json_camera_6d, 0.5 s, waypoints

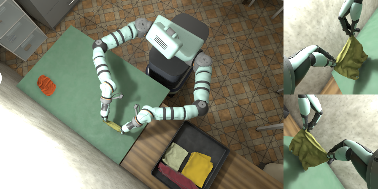R -210 141 1106, -9 58 81, -25 77 -59, 0, tips 15 46 102, 17 52 106, 4 29 99. L -106 212 1088, -30 44 85, 76 -43 49, 0, tips 14 -37 105, 19 -46 106, 3 -40 105. Base. Camera 1245, -1 -25 -97
{"right": {"position": [-0.210, 0.141, 1.106], "rotation": [0.965, 0.252, -0.078, -0.249, 0.772, -0.585], "gripper": 0.000, "thumb": [0.015, 0.046, 0.102], "index": [0.017, 0.052, 0.106], "middle": [0.004, 0.029, 0.099]}, "left": {"position": [-0.106, 0.212, 1.088], "rotation": [-0.579, -0.789, 0.204, 0.758, -0.429, 0.491], "gripper": 0.000, "thumb": [0.014, -0.037, 0.105], "index": [0.019, -0.046, 0.106], "middle": [0.003, -0.040, 0.105]}, "base": [0.000, 0.000, 0.000]}

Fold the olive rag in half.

{"right": {"position": [-0.200, 0.137, 1.148], "rotation": [0.965, 0.251, -0.077, -0.248, 0.772, -0.585], "gripper": 0.000, "thumb": [0.018, 0.074, 0.085], "index": [0.017, 0.026, 0.094], "middle": [0.004, 0.028, 0.098]}, "left": {"position": [-0.094, 0.207, 1.130], "rotation": [-0.578, -0.791, 0.202, 0.758, -0.429, 0.490], "gripper": 0.000, "thumb": [0.018, -0.075, 0.083], "index": [0.015, -0.020, 0.092], "middle": [0.005, -0.027, 0.097]}, "base": [0.000, 0.000, 0.000]}
